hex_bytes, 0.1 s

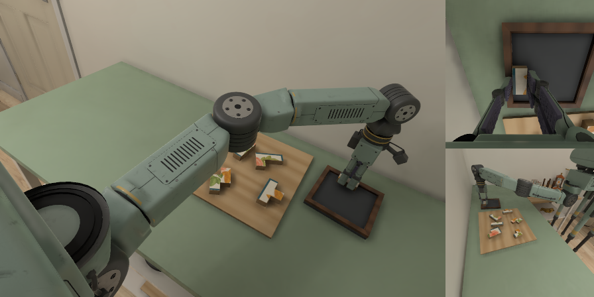R 411 542 504, 0 100 0, -60 0 -80, 30. Base. Camera 581, 6 68 73, 100 -9 0

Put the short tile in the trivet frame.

800800800800800800A73800800800
